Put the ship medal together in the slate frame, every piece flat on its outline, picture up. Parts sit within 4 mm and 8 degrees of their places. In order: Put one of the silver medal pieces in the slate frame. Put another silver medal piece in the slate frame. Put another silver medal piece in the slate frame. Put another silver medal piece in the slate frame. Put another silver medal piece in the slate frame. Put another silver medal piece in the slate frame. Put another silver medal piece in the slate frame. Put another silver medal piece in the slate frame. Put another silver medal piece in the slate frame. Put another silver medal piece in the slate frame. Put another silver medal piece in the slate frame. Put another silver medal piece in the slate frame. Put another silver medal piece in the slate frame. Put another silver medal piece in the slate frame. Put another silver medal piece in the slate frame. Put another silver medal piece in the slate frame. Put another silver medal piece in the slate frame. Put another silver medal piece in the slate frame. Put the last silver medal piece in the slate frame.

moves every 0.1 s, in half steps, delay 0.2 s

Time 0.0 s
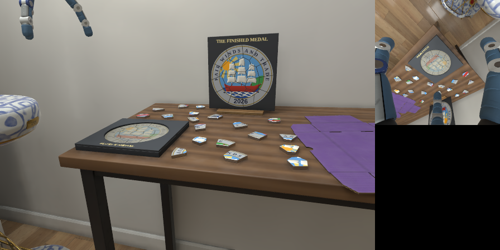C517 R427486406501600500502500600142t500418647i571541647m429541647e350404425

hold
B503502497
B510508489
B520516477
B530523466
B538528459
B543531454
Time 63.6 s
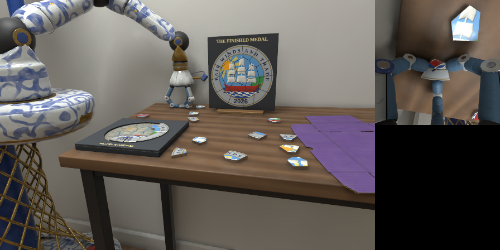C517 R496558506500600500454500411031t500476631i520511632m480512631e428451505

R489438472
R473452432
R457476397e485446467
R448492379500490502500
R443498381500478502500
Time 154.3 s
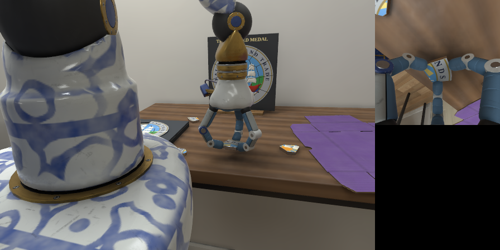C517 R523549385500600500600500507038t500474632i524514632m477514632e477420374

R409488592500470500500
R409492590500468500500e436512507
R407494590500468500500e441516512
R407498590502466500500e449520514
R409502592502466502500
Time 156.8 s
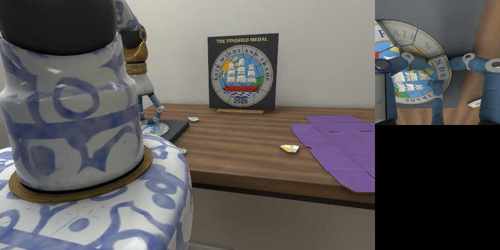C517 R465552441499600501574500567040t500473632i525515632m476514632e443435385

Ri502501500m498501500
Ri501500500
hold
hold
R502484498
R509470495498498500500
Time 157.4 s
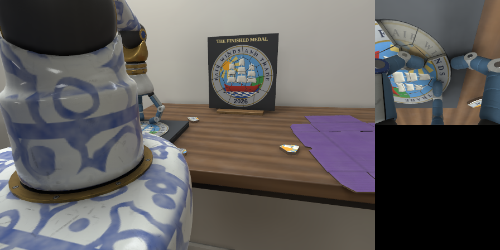C517 R465552441499600501574500567047t500468632i527516632m473516632e443435385

R534466481498488500500e513476484
R561472466500474500500e533470483
R588480450500460500500
R604488441498450500500
R612492438498444500500
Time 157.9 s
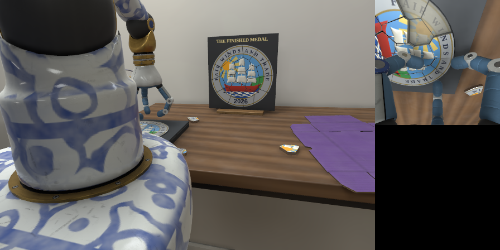C517 R474546436499600501565500576047t500468632i527516632m473516632e447430381

R612492436498438500500
R610492436498432500500
R610496438498430500500e576484485
R610500438498430500500e574490484
R610500438498428500500e576494483
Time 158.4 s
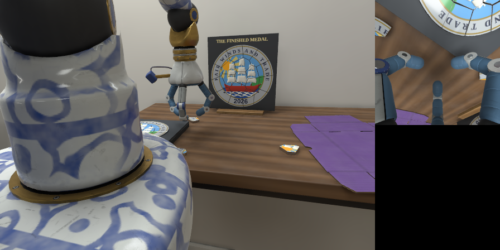C517 R503544420499600501516500599047t500468632i527516632m473516632e467422377

R610502438498430500500e578498481
R610504438500432500500e579502479
R610508438500434500500
R610508438500436500500
R610510440500444500500
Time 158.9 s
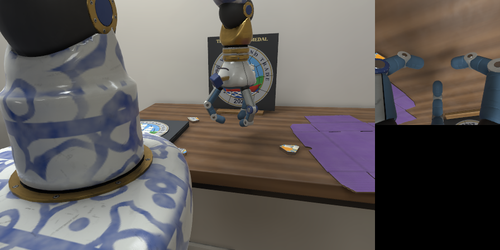C517 R532544404499600500455499589047t500468632i527516632m473516632e488421372

R603514443500452500500
R572530458500466500500
R541540477500480498500
R516530491500490498500
hold
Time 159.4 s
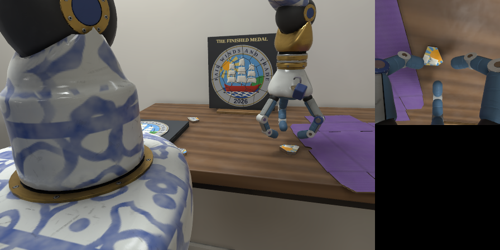C517 R556549391499600500422499563047t500468632i527516632m473516632e508425366

hold
hold
R500514498500510500500
R501526496498516500500
R503528496498512500500
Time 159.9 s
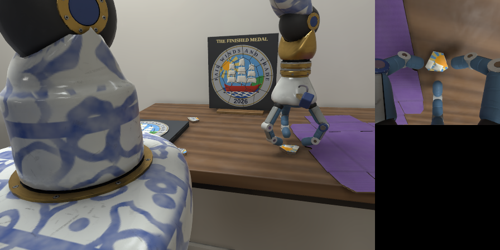C517 R557552390500600500421500561047t500468632i527516632m473516632e511428366

R500522500
hold
R500504500m499500501
Rt500505500i496498500m504498501
hold
hold
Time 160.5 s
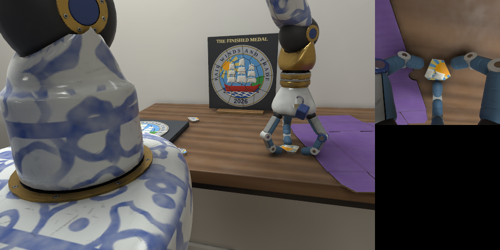C517 R557557390500600500425500567047t500468632i527516632m473516631e513431368

Rt500505501i496498501m503498501
Rm503498501
Rt500504501i496498501m503498501
Rt500503500i496497500m504498501
Rt500503500i500499500m504498501
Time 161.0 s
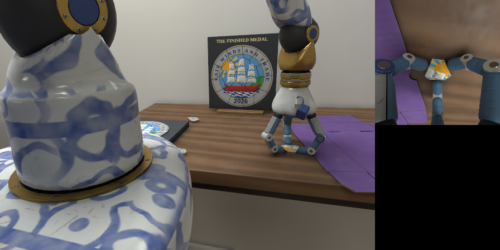C517 R558557390500600500425500567035t500475633i522513632m478513632e513431368

Rt500500499i498499499m502499499
Rt500502498i494497497m505497497
R498504500500500500500t500505496i491495494m508495495
Rt500505497i491495495
hold
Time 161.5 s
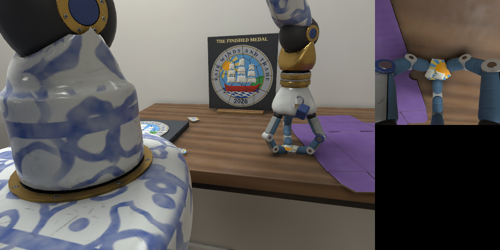C517 R558557390500600500425500567031t500477632i521512632m480512632e513431368

hold
R500488500m507497497e489494502
R500474500500502500500i493496497
R491452505500508500500
R478440510500514500500
R443450527500524500500
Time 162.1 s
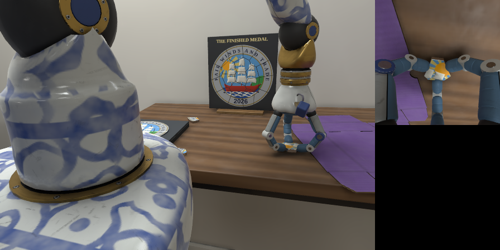C517 R557555390500600500426500567029t500477632i520511631m480511631e511430368

R408468541500532500500
R388484550500538500500
R386488551500544500500
R386492551500548500500
R386492551500548500500e418492518
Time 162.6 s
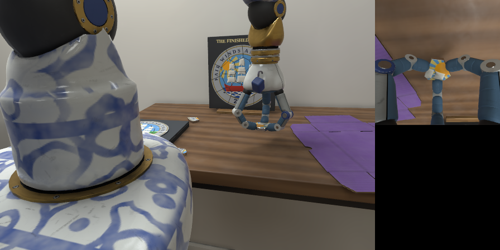C517 R540545397500600500443500582029t500477632i520511632m480511631e496421368

R386494551500550500500
R386496551500552500500
R386500551500552500500
R386502551500552500500i492495495m507496496
R383504553502550500500
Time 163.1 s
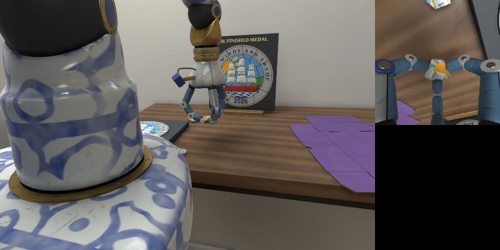C517 R510543411501600500484500599029t500477632i520511632m480511631e475419372

R385504553502548500500
R386506551502546500500
R386508551502542500500
R390510550502538500500e427530510
R399512546502532500500e433534511
